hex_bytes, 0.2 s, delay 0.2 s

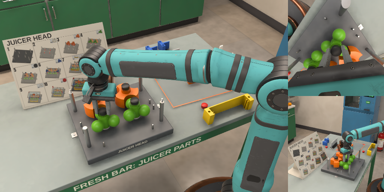R -165 763 739, -1 100 0, -100 0 9, 33. Base. Camera 884, -1 68 73, 100 1 0

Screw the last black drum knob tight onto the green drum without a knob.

80080180080E7FE831C16800800800
